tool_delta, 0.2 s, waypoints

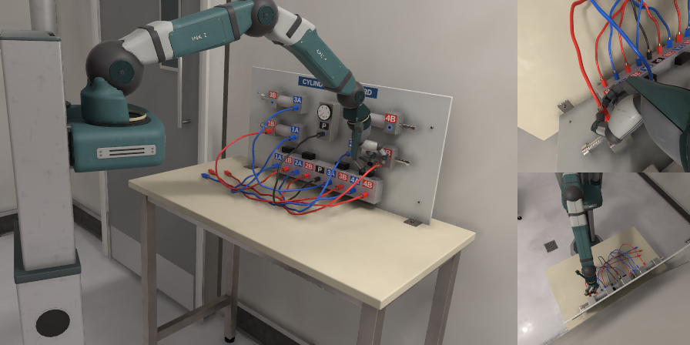R 377 391 1327, 82 55 -12, -41 73 54, 3, tips 20 33 106, 21 57 107, 6 45 62. Base. Camera 1396, 2 31 95, 100 -5 0

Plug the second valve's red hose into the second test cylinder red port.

R496500501500500500497t501510495i499489493m500500500 B500500500
